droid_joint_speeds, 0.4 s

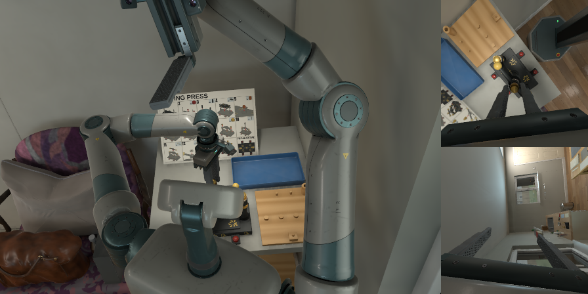R joints 143 -8 -47 64 51 86 53, -2 -6 1903, -93 -35 9, 1 -25 -97, 128. L joints 93 55 -87 122 -86 93 159, 504 278 1079, 0 0 -100, -100 -3 0, 32. Torso joints 785. Base. Camera -316 -307 2119, 63 41 -66, 49 -87 -7

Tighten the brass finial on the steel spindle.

[0.00, 0.00, 0.00, 0.00, 0.00, 0.00, 0.00, 0.00, 0.00, 0.00, 0.01, -0.01, 0.00, 0.01, 0.01, 0.75, 0.000, 0.000, 0.000, 0.000]
